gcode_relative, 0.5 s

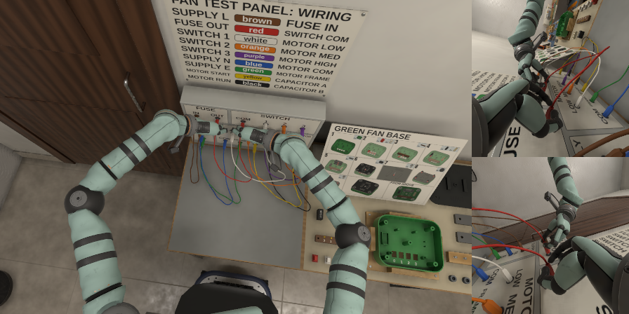R 658 39 231, 50 43 -75, 0 87 50, 6, tips 17 26 91, 15 50 92, 6 38 53. L 658 117 228, 49 -15 -86, 0 99 -17, 6, tips 16 -26 90, 15 -51 92, 5 -38 53. Base. Camera 223 -11 1146, 35 5 -93, 14 -99 0

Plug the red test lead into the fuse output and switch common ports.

T1 G91 G1 X-10.9 Y-1.1 Z-0.1 A0.0 B0.0 C0.0 S5.3
T1 M100 (thumb) -2.0 1.4 -0.1
T1 M100 (index) -0.9 2.5 0.0
T1 M100 (middle) 0.0 -1.2 8.2
T2 G91 G1 X-10.2 Y0.7 Z0.1 A0.0 B0.0 C0.0 S5.6
T2 M100 (thumb) -1.1 -1.4 -0.1
T2 M100 (index) 0.2 -1.3 0.0
T2 M100 (middle) 0.0 2.2 9.2
